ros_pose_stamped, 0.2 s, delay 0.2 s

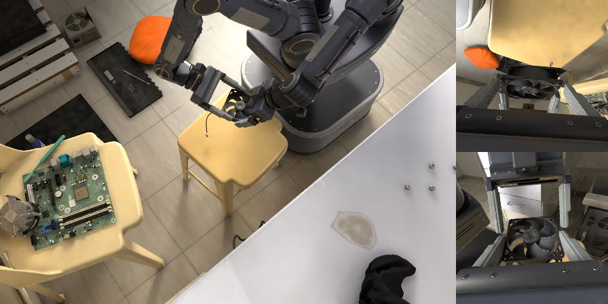R 66 -434 576, 79 45 -42, 50 -87 0, 91. L 100 -415 578, -53 -31 -79, 50 -87 0, 110. Camera 541 -777 1603, -33 21 -92, 62 79 -4
right_pose: {position: {x: 0.0658, y: -0.4339, z: 0.5756}, orientation: {x: -0.815, y: -0.218, z: -0.519, w: 0.136}}
right_gripper: {position: 0.0913}
left_pose: {position: {x: 0.1004, y: -0.4150, z: 0.5781}, orientation: {x: 0.914, y: 0.243, z: -0.313, w: 0.084}}
left_gripper: {position: 0.1100}

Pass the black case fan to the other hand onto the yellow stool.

right_pose: {position: {x: 0.0658, y: -0.4339, z: 0.5758}, orientation: {x: -0.815, y: -0.218, z: -0.520, w: 0.136}}
right_gripper: {position: 0.0815}
left_pose: {position: {x: 0.0960, y: -0.4173, z: 0.5707}, orientation: {x: 0.914, y: 0.243, z: -0.313, w: 0.085}}
left_gripper: {position: 0.0700}
